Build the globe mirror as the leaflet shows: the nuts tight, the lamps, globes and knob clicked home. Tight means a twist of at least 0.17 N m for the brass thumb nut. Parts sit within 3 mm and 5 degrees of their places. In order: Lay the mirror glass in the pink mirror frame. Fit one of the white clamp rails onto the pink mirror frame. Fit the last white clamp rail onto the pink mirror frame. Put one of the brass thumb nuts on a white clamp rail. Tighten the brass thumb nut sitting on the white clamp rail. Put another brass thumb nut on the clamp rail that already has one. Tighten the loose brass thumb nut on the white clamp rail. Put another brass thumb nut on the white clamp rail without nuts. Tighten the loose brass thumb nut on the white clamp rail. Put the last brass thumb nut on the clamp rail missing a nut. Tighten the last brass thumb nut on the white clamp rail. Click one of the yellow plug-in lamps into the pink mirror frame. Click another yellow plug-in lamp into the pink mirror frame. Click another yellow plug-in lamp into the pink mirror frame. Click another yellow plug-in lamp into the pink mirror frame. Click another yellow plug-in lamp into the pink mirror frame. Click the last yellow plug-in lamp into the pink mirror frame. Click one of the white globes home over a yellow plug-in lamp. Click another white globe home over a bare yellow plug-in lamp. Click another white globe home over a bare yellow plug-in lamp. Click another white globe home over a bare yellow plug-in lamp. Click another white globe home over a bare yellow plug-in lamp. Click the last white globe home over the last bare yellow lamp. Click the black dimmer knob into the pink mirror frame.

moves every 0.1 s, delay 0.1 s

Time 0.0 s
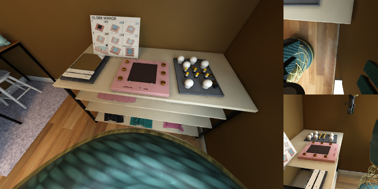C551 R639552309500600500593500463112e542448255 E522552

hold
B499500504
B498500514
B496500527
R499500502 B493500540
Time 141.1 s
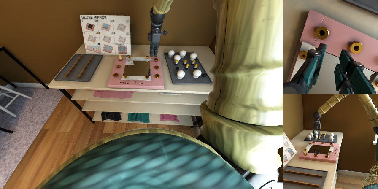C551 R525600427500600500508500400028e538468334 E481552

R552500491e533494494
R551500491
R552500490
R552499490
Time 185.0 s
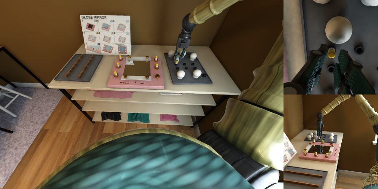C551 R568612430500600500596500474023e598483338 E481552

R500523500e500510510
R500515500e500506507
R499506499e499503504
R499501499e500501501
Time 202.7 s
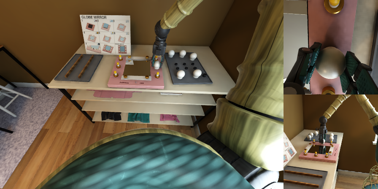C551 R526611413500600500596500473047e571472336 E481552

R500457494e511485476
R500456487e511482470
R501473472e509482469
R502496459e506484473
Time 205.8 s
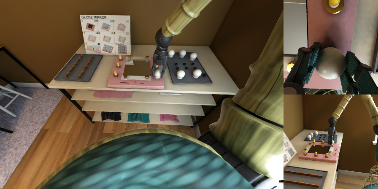C551 R525614388500600500596500473048e570464325 E481552

R500514500e495505508
Re496505507
hold
R500512500500500500500
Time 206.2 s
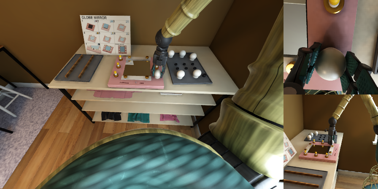C551 R525615389500600500596500473047e569464326 E481552

hold
hold
R500505500
R500499500
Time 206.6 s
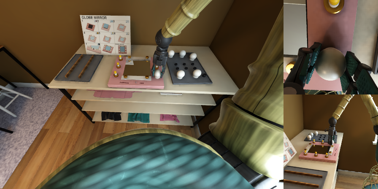C551 R525615388500600501596500473047e569463326 E481552

R500497500
hold
hold
hold
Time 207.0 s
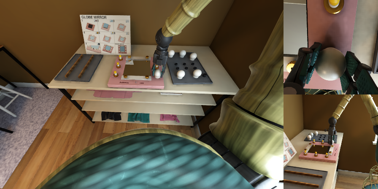C551 R525614388500600500596500473047e569463325 E481552

R500487500
R499473500
R497460500e513489476
R491456500e511489476
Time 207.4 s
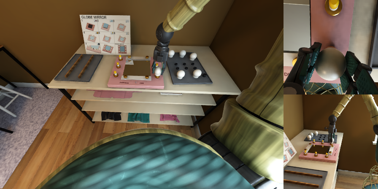C551 R525604388500600501596500473047e573460318 E481552

R475468503e494493489
R457483506e475497504
R448495508e465501513
R447498508e464503515
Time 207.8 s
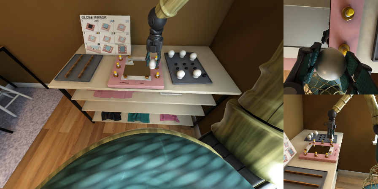C551 R509594390501600500596499473047e565458317 E481552

R448500507e465505515
R447500507e465506514
R446500507e464507514
R446500507
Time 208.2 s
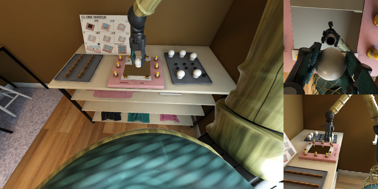C551 R489594393501600500596499473047e552460322 E481552

R447500507
R448501508
R450506507
R455511507e468515515
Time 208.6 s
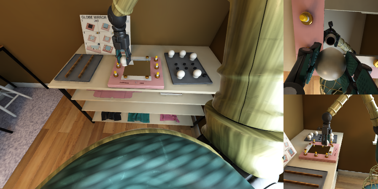C551 R464595397501600500596499473047e531465328 E481552

R466515505
R479517503
R491511501
hold
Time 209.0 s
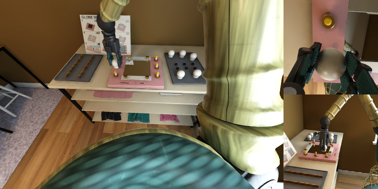C551 R453601398500600500596500473047e523469332 E481552

hold
R500500500
hold
R498502494
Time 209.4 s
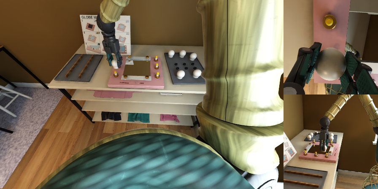C551 R453602398500600500596500473047e523469332 E481552

R496504484
R495505480
R496503485
R498502493
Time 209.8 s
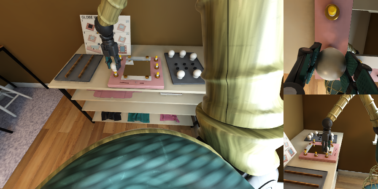C551 R452603392500600501596500473047e521468330 E481552

R500504498
R500507500
R499508500
R499511500
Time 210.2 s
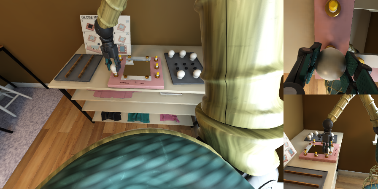C551 R452605391500600500596500473047e520468330 E481552

R500517499
R500521500
R500521500
R500518500e497509510
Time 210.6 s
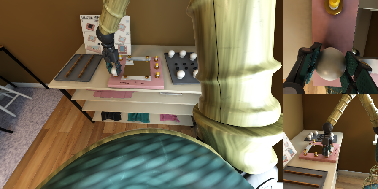C551 R451613391500600500596500473047e517471332 E481552

R500515500e498508509
R500513500e497506507
Re496506505
hold
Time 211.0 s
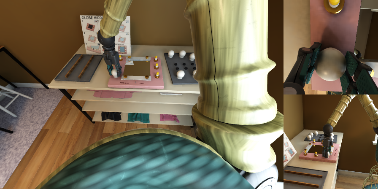C551 R451616391500600501596500473047e516473335 E481552

hold
hold
R500505501
R500499501
R500498501
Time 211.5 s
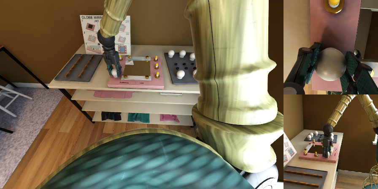C551 R451615391500600501596500473047e516473335 E481552

hold
hold
R499488500
R500476501
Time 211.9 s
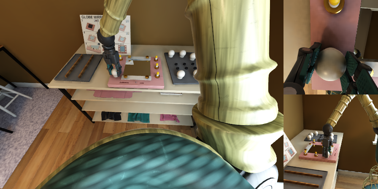C551 R452615391500600500596500473047e516472334 E481552

R500463501
R501458504
R502466518
R503478534e512506514
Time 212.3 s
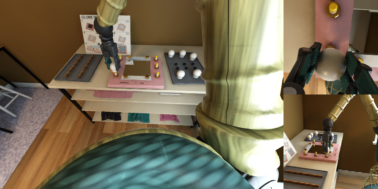C551 R452599393500600501596500473047e522467329 E481552

R504491545
R506499548
R505506545
R504512540
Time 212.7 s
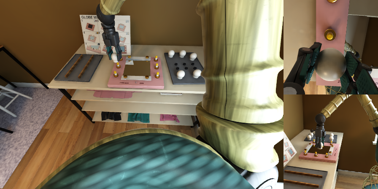C551 R454596412500600500596500473047e524475340 E481552

R503517530
R502516519
R500509508
R499503501
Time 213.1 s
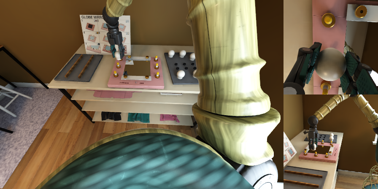C551 R455602423500600500596500473047e523480345 E481552

hold
hold
R497502489
R493504479
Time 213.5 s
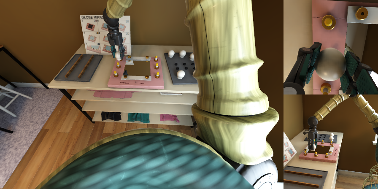C551 R454602423500600500596500473047e522481346 E481552

R493503480e498495493
R496501488
R499503496
R500505499
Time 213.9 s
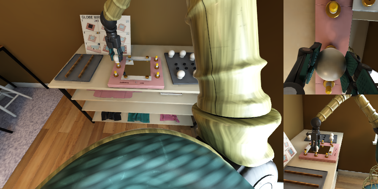C551 R452604416500600501596500473047e521478343 E481552

R499507499
R500509500
R500514500
R500520500
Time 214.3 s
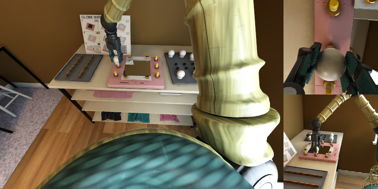C551 R452606416500600500596500473047e520479344 E481552

R500522500
R500520500
R500515500
R500512500
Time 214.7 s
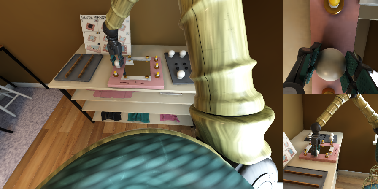C551 R452615416500600500596500473047e518483347 E481552

R500513500
hold
hold
R500505500
R500498500
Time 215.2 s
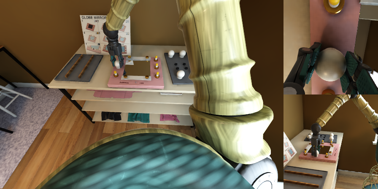C551 R452615416500600501596500473047e517483347 E481552

R500497500
hold
hold
hold
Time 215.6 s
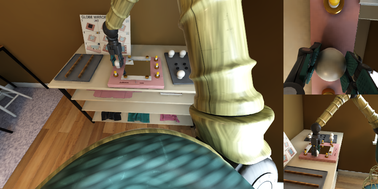C551 R452615416500600500596500473047e518483346 E481552

R500499500
hold
R500499500
R500498500
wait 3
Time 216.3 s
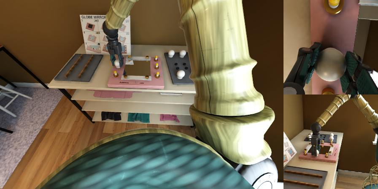C551 R452614416500600500596500473047e518482346 E481552

R500489500e506496499
R500477500
R501465501
R501460505
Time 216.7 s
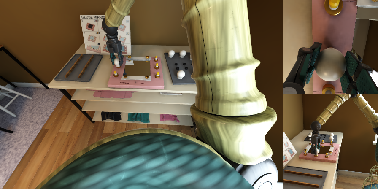C551 R452608416500600500596500473047e521479344 E481552

R502467520
R503479535
R504492545e503521522
R505499547
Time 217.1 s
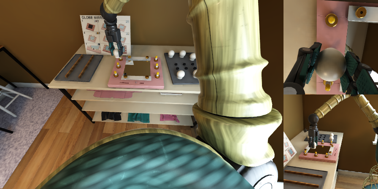C551 R453595427500600500596500473047e523482347 E481552

R505507545
R504513540
R503517530
R502516518
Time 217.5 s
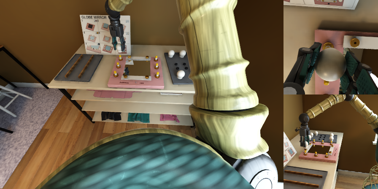C551 R455599445500600499596500473047e521494357 E481552

R501510507
hold
hold
hold
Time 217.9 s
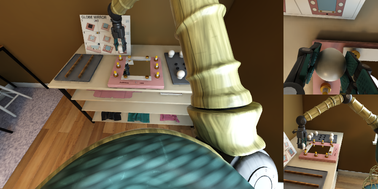C551 R455602448500600500596500473047e520496358 E481552

hold
hold
R499500500
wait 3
R496502489
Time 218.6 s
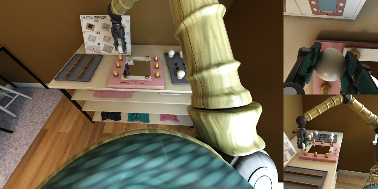C551 R455602448500600500596500473047e520496359 E481552

R493503479
R494502481
R496501489
R498504496
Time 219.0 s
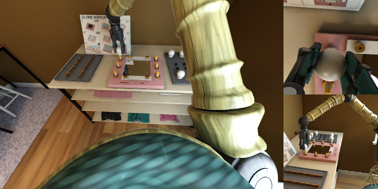C551 R453603442500600501596500473047e519492356 E481552

R499505499
R500506499
R500509499e502505505
R500515500
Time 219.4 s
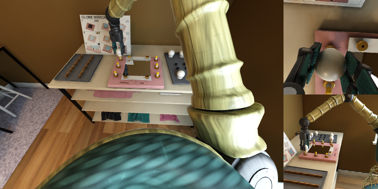C551 R453605441500600500596500473047e519493356 E481552

R500520500
R500521500
R500519500
R500516500
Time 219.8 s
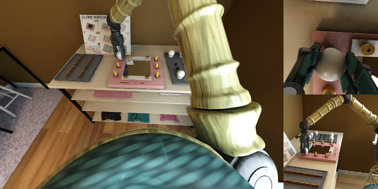C551 R453613441500600500596500473047e518496358 E481552

R500513500
R500513501
hold
hold
R500505500
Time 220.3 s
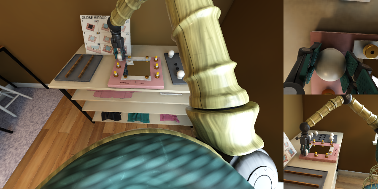C551 R453616441500600501596500473047e517497360 E481552

R500499500
R500497500
hold
hold
R500497500499500500519
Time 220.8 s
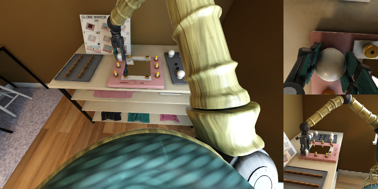C551 R453615441500600501596500473047e518497358 E481552

hold
hold
hold
R500494499
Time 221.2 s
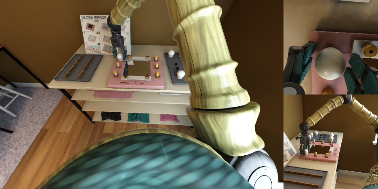C551 R453615441500600500596500473066e518497359 E481552

R500481499
R503466500
R508456501e513482489
R520462503e521483491
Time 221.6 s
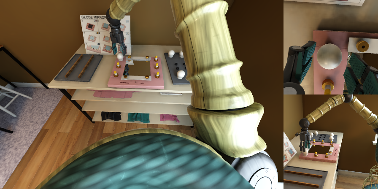C551 R455602441500600500596500473066e521491355 E481552

R538479507e529487496
R551493510e535491500
R554499511e536494501
R554500509e535496500
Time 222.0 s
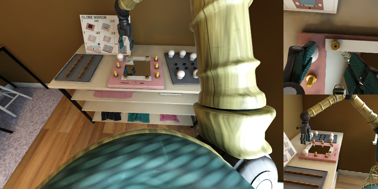C551 R471596444499600500596500473066e531487354 E481552

R553500509e535497500
R554500510e534498500
R554500510e533499500
R554500510e533500499
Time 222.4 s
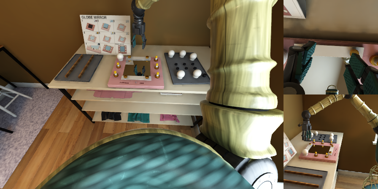C551 R497596449499600500596501474066e550486354 E481552

R553500510e533501499
R554500510e532503499
R553500510e532504498
R553500509e531505498
